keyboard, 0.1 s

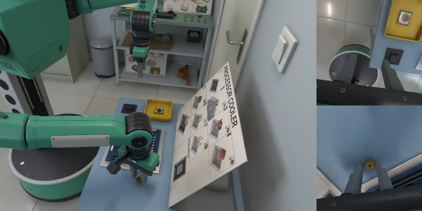R -32 646 406, 1 100 -1, -87 1 49, 27. L -48 536 835, -1 100 -1, -13 -1 -99, 48. Camera 675, 3 66 76, 100 -4 0

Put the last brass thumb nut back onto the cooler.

R> f4
